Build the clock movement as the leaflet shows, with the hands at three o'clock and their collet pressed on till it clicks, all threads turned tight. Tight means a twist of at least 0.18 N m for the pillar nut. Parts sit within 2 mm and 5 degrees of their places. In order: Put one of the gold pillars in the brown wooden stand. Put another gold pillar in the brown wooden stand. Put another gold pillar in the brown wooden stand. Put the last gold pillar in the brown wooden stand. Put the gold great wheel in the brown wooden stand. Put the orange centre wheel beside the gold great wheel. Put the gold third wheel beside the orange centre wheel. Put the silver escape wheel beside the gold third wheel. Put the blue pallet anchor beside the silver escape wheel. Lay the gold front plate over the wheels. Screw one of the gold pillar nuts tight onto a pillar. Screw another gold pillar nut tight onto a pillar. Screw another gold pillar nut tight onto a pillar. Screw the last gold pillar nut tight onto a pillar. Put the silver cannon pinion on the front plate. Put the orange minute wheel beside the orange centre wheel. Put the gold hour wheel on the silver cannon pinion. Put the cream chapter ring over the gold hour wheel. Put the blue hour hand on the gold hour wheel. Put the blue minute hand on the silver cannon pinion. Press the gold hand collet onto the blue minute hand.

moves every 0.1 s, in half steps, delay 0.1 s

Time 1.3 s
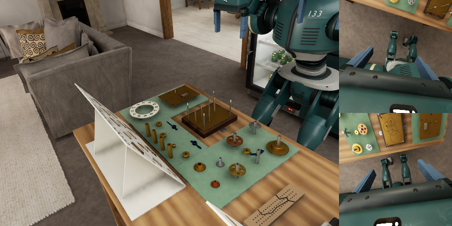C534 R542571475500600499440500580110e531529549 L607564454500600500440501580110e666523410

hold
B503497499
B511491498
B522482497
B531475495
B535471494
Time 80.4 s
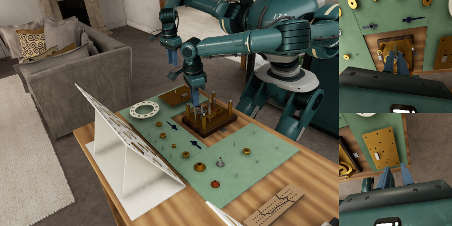C534 R485615523500600500442500582028e499554598 L506629453501600500476501597010e572559418

L500552500
L500536500
L500518500
hold
hold
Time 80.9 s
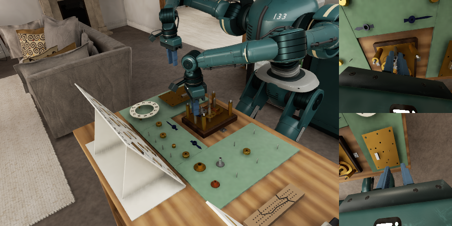C534 R485615523500600500442500582028e499554598 L506639453501600500476501597011e570565418

R500500500500500500510 L500502500500500500512
hold
hold
hold
L500484500e504484501
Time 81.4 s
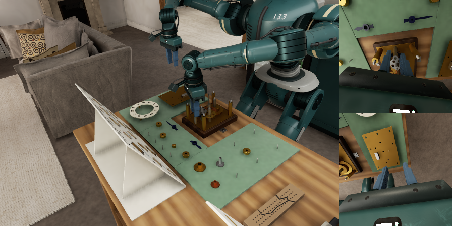C534 R485615523500600500442500582038e499554598 L506639453501600500476501597023e570565418

L500458500
R506508489 L511436491
R518524468 L534432474500496500500
R529542447 L556440457502492500500
R535556436 L571450447502490500500
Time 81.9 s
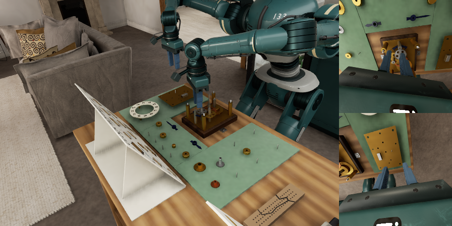C534 R488619519500600500442500582038e497554595 L511626449500600499474501597023e574558415

R535568436500500502500 L576460443500490500500
R531578446e476506424 L578466444500490500500e583474454
R525578459 L580470440500490498500e588478457
R513566475 L583474438500490498500e592488459
R505546491 L582478440500490498500e595496464
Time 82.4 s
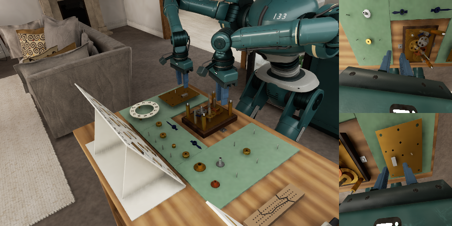C534 R496637505499600500442499582038e490554576 L531616434500600500466500594023e596551402

L582480440500490498500e597500470
R500504500 L585484438500490498500
L585488438500490498500
R500500500 L583492438500490498500
L580498440498490500500
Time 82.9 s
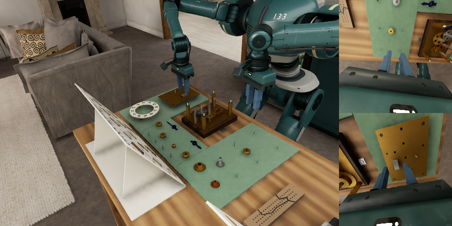C534 R496642504499600500442500582038e489557574 L553612418500600501457499590023e622552394

L571508447498490500500
L554520461500492498500e561522500
L531522478e530510502
L513514492
hold
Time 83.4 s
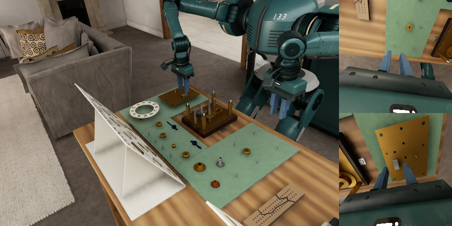C534 R496642504499600500442500582038e489557574 L567615407500600501452500588023e640558393

hold
hold
R500512500
R498524500e494520497
R498530500e492530499
R500528500e494528499
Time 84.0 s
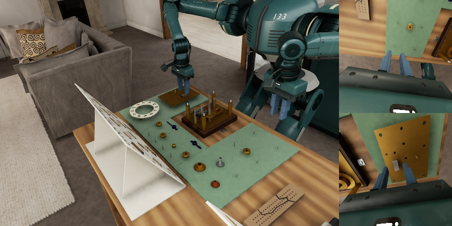C534 R496644504499600500442500582038e489559573 L567615407500600500452500588023e641558393

R500524500 L500500500
R500518500
hold
R500504500
hold
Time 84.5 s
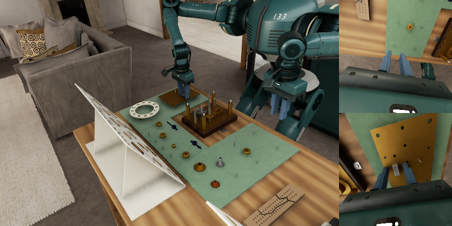C534 R496649504499600500442500582038e488563573 L567615407500600500452500588023e641558393

hold
R500500500500500500462
hold
hold
hold
hold
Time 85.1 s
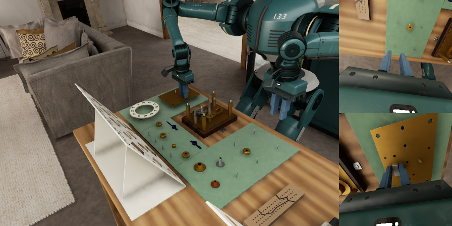C534 R496650504499600500442500582015e488563573 L567615407500600500452500588023e641558393

hold
R500496500
R500486500
R502468498
R505432493
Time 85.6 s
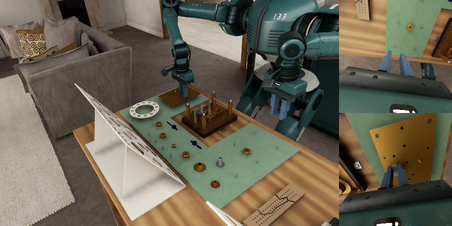C534 R496648504500600499442500582014e488563573 L567615407501600500452500588023e641558393

R508400485
R516388470
R528398455e511446465
R538412438e509448443
R546426427e511454427
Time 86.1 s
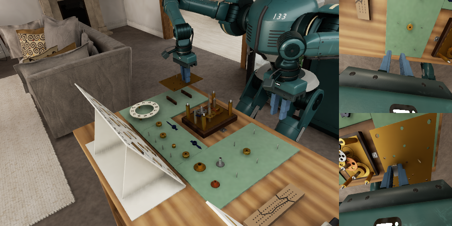C534 R501624497500600499442500582014e490553572 L567615407501600500452500588023e641558393

R553442418e513462413
R558456411e517470403
R560472407e521478398
R560486407e527488397
R559500405e531496397
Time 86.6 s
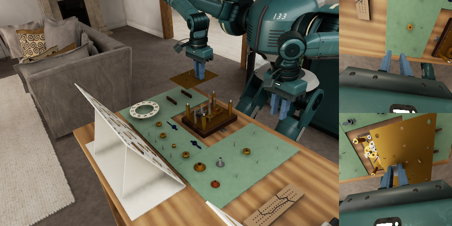C534 R515613474500600500442500582014e494544549 L567615407501600500452500588023e641558393

R558512409e535506400
R545526429e529514419
R530532452e519518446
R513522477e510510473
hold
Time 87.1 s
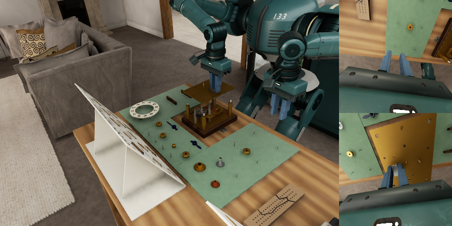C534 R527619456500600499442501582014e501546526 L567615407500600500452500588023e641558393

hold
hold
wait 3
R498496502
hold
R500496500
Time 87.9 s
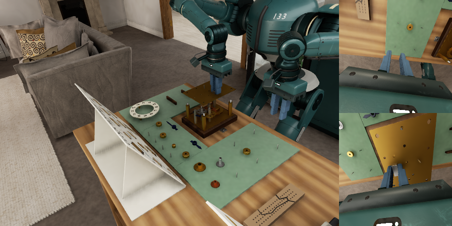C534 R527619456500600499442501582014e501547525 L567615407500600500452500588023e641558393

hold
hold
R500502502502500502500
R500508502
R500516502
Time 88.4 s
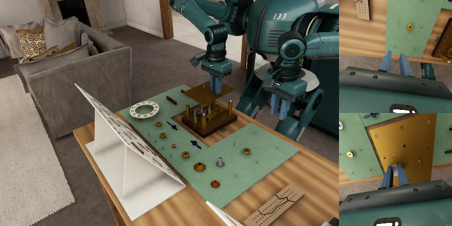C534 R527619456500600499442501582014e501547525 L567615407500600500452500588023e641558393

R500518500
R500512500
R502502500
hold
hold
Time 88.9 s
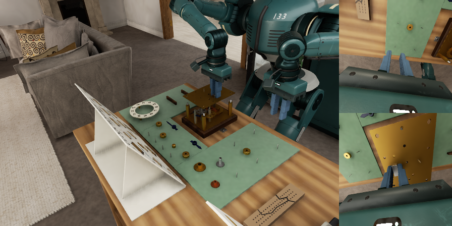C534 R527623456500600500442500582014e501549524 L567615407500600500452500588023e641558393

R500512500
R500526500
R500538502
R500538502
R500532502
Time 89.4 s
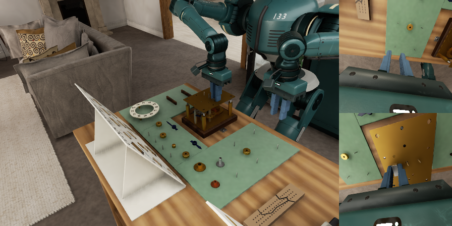C534 R527628456500600499442500582014e500551523 L567615407500600500452500588023e641558393

R500520500
R500508500
hold
hold
R500502500500500500510
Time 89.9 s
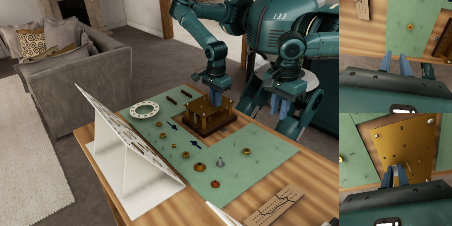C534 R527634456500600499442500582014e500554522 L567615407500600500452500588023e641558393

R500502500500500500508
hold
hold
R500488500
R500468500
R500450500e507470509
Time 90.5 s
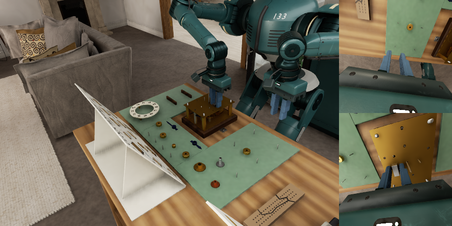C534 R527633456500600499442500582022e500554522 L567615407500600500452500588023e641558393

R500440500
R482444500500504500500
R450460500500510500500
R421484502500514500500
R407508502500514500500
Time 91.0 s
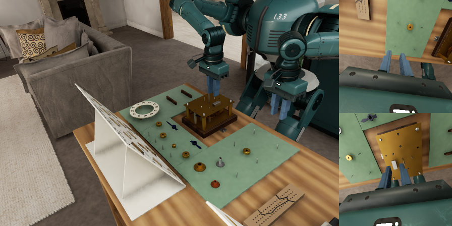C534 R525621456499600499444500583022e500548526 L567615407500600500452500588023e641558393

R405526502500514500500
R405536502500514500500
R407540502500514500500
R407542500500514500500e490532501
R409544500500516502500e493532495
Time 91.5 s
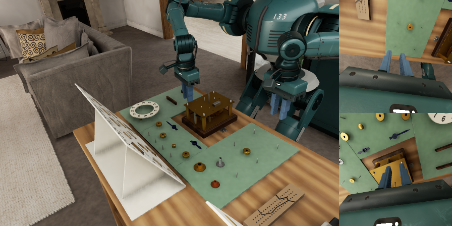C534 R500625456500600500455500589022e495555531 L567615407500600500452500588023e641558393

R413546501500516502500e495536491
R415552503500514502500e496544487
R417556501500514500500e500548482
R431554501500512500500
R452548500500510502500
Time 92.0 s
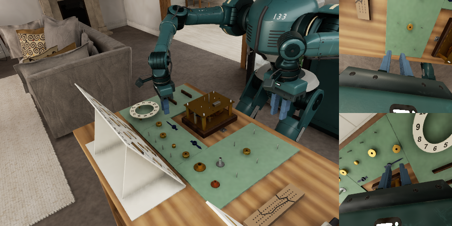C534 R477638457500600500468500595022e494566528 L567615407500600500452500588023e641558393

R472536498
R490516499498504502500
hold
R500498500
hold
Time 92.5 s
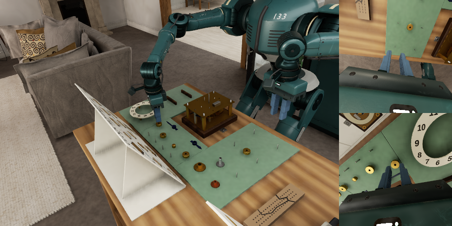C534 R468647457500600499474501597022e495572526 L567615407500600500452500588023e641558393

R500500498500500500522
hold
hold
hold
hold
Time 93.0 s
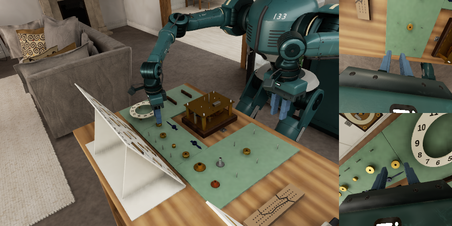C534 R468647457500600499474501597044e495572525 L567615407500600500452500588023e641558393

hold
R500508500
R500520500
R500528500
R500528500
R500524500
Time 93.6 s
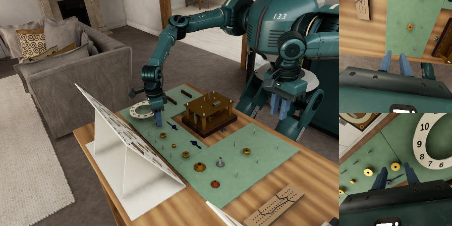C534 R468651457500600499474501597044e495574525 L567615407500600500452500588023e641558393

R500518500
R500512500
hold
hold
hold
R498500500500498500460
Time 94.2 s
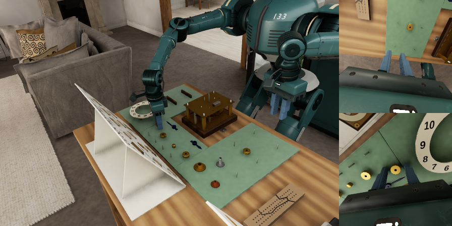C534 R468654457500600499474501597044e495577524 L567615407500600500452500588023e641558393

R498500500500498500460
R500500500500500500460
hold
hold
hold
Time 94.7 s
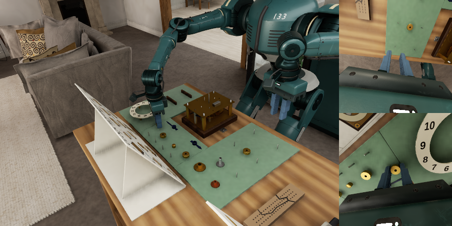C534 R468654457500600499474501597024e495577524 L567615407500600500452500588023e641558393

R500492500
R500480500
R506458501500488500500
R518436502502470500500
R532426504502456500500
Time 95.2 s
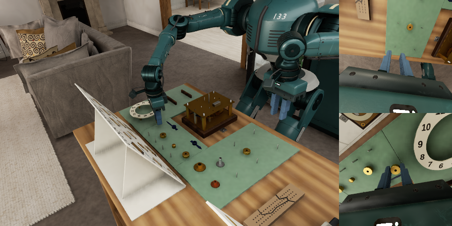C534 R469648457499600499468500595024e495574525 L567615407500600500452500588023e641558393

R548430506500450498500
R561440510500448498500
R569448511500450498500
R575458510500450500500e499460520
R579466510500450500500e502464516
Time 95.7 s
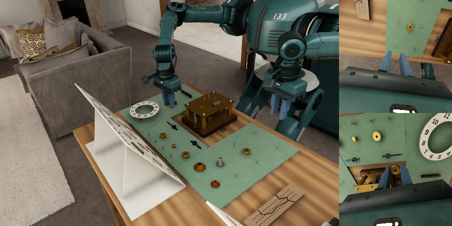C534 R481633459499600499433500574024e493562532 L567615407500600500452500588023e641558393

R577478512502452498500
R565494510502458498500
R546504506500470498500
R522504503
hold
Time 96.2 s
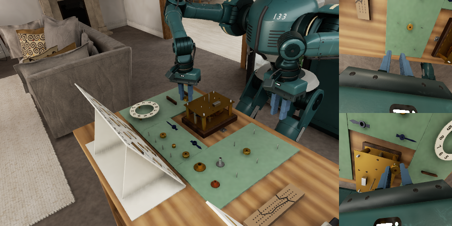C534 R499628461500600499409500542024e493557535 L567615407500600500452500588023e641558393

R500500500
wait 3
R500500498
hold
hold
R500500500
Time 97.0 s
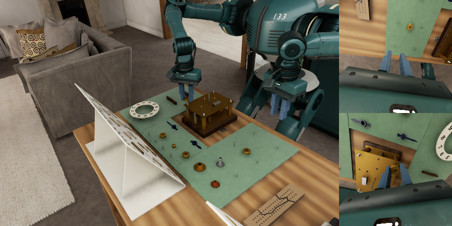C534 R500629461500600499409500542024e493557535 L567615407500600500452500588023e641558393

hold
R500502500
R500506500
R500510500500500502500
R500518500
R500524500
R500518500
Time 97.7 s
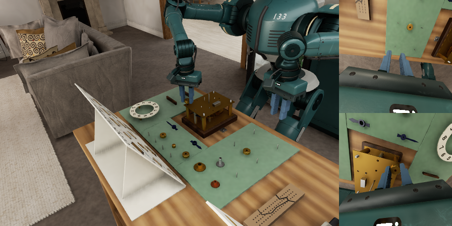C534 R500632461499600499409499542024e493558535 L567615407500600500452500588023e641558393

R500506500
hold
hold
R500502500498542500500
R500502500498586500500e504486497
R500502500500608500500
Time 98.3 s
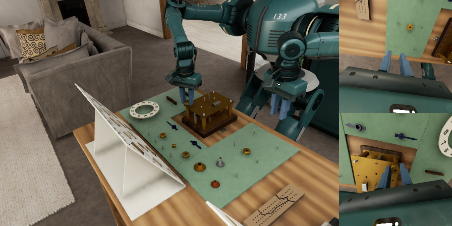C534 R499633461499600499419500559024e493559534 L567615407500600500452500588023e641558393

R500502498500608498500
R502502498498606498500
R502502498498608500500e507484495
R502502498498608500500
R502502498498608500500
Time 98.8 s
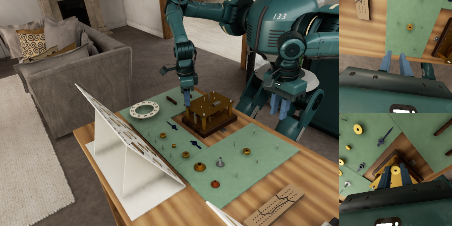C534 R499633461499600500503501600024e494555533 L567615407500600500452500588023e641558393

R500502498498608500500e509482493
R501502496498606500500
R501502496498606500500
R501502496498608500500e513478492
R501502496498608500500
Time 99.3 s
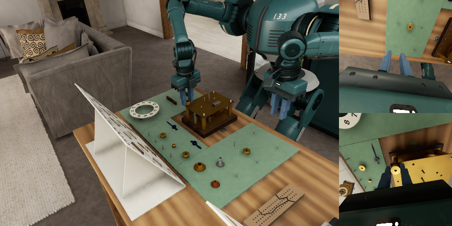C534 R500633461500600500585501553024e496550532 L567615407500600500452500588023e641558393

R501502496498608500500
R499502496498608502500
R499502496498608502500e504494497
R499502496498608500500e496504501
R499502496498606500500e498504500
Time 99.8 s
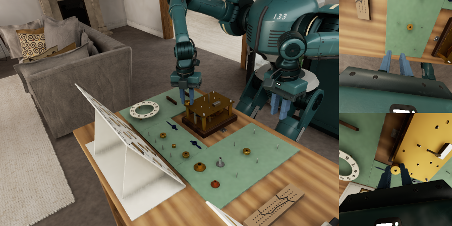C534 R500633461500600500592500460024e499546530 L567615407500600500452500588023e641559393

R499502496498608502500
R499502496498608502500e500502498
R497502496498606500500
R496502498498606500500e496506501
R496502498500608500500
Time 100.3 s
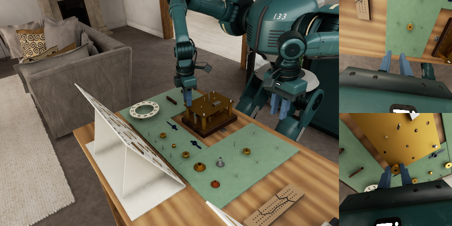C534 R500633461500600499519499402024e499546530 L567615407500600500452500588023e641558393

R496502498498608500500e498504500
R496502498498608500500
R496502498500608500500
R496502498500608500500
R496502499500600500500
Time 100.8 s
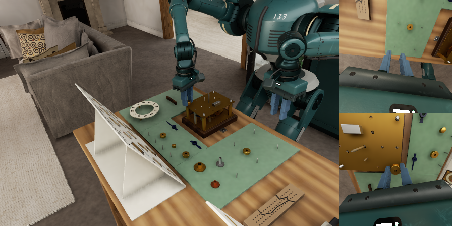C534 R500633461500600499436499423024e500545529 L567615407500600500452500588023e641558393

R498502500500564502500
hold
R498502500500504500500
hold
hold
R498502500500500500510
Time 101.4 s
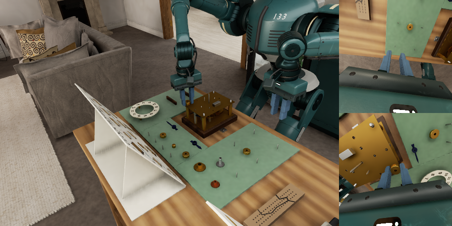C534 R500633461499600499408499462024e503542528 L567615407500600500452500588023e641558393

hold
hold
hold
R500500500500492500500
R500500500500454500500
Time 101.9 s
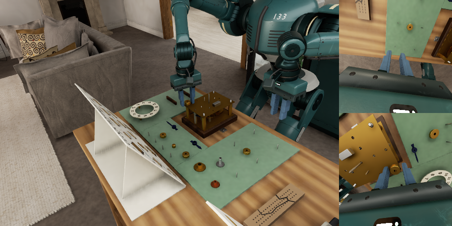C534 R500633461499600499408499462034e502542528 L567615407500600500452500588023e641558393

R500500500500414500500
R500500500500392500500
R500500500500390500500
R500500500500388502500
R500502500500388502500
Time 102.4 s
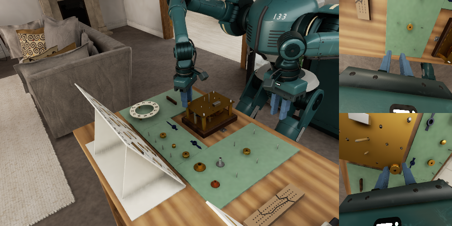C534 R499633461500600499465499406034e499547530 L567615407500600500452500588023e641558393

R500502500500390500500
R502502500502388500500
R500500500500388500500
R500500500500388500500
R500500500500390500500e494512503
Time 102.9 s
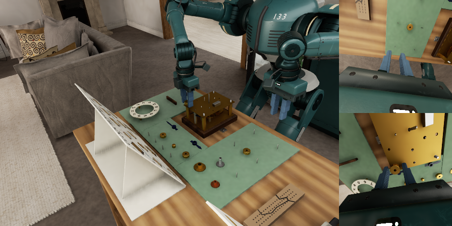C534 R500633461499600499552499415034e495553533 L567615407500600500452500588023e641558393

R500500498500388502500
R500500498500390502500
R500502502502390500500
R500500500502390500500
R500500500500390500500
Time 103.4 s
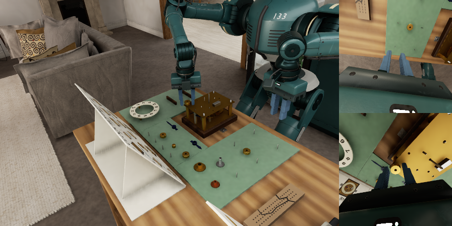C534 R499633461499600499600501508034e493557534 L567615407500600500452500588023e641558393

R500500500500388500500e498508502
R500500500500390500500
R502500500502390500500
R500500500502388500500
R500500500500390500500
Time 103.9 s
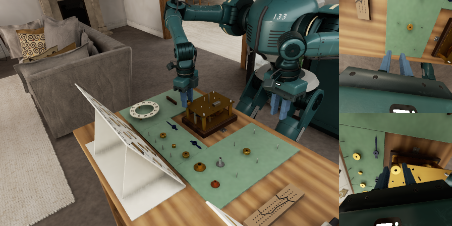C534 R500633461499600499546501589034e492560535 L567615407500600500452500588023e641559393

R500500500500390500500
R500500500500388500500e498506502
R500500500500388500500
R500500500500388500500
R500500500502398500500
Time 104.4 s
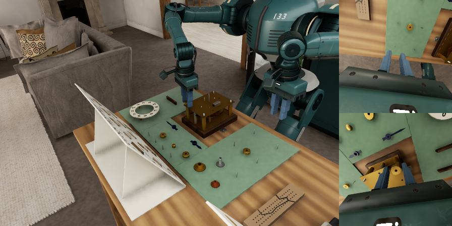C534 R500633461500600499450501586034e491563535 L567615407500600500452500588023e641558393

R500500500502434500500
R500500498500474500500
hold
hold
R500500502500500500466
hold
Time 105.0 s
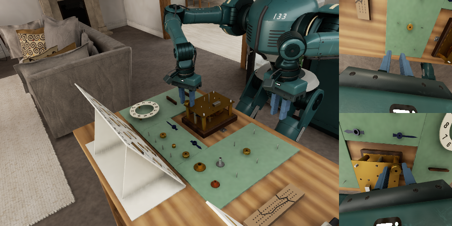C534 R500633461500600499420500560034e491565535 L567615407500600500452500588023e641558393

R500500500
hold
R500500498500508500500
R500500498500546500500
R500500498500586500500e502490500
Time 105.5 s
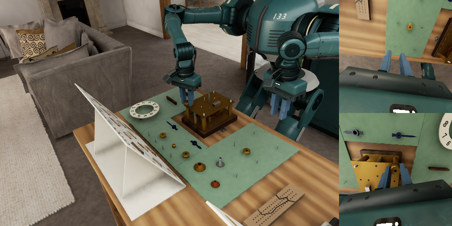C534 R499633461500600499424500564024e491565536 L567615407500600500452500588023e641558393

R500500498500606500500
R500500498500612500500
R500500498498612500500e505484495
R500500498498612500500
R500500498498612500500
